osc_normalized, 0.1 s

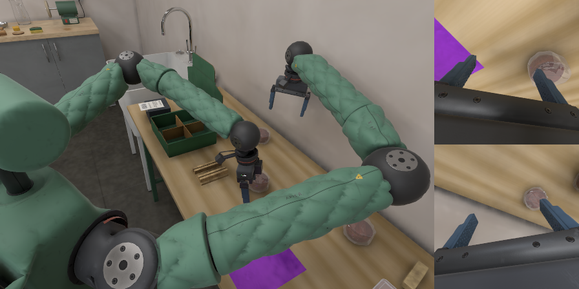R 803 -379 225, 0 0 -100, 0 100 0, 110. L 489 -353 77, 2 -17 -98, 99 14 0, 101. Base. Camera -87 -479 702, 73 32 -61, 42 -91 3

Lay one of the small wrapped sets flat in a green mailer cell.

[0.000, 0.000, 0.000, 0.000, 0.000, 0.000, -1.00, 0.088, -0.009, 0.008, 0.000, 0.000, 0.000, -0.85, 0.000, 0.000, 0.000]
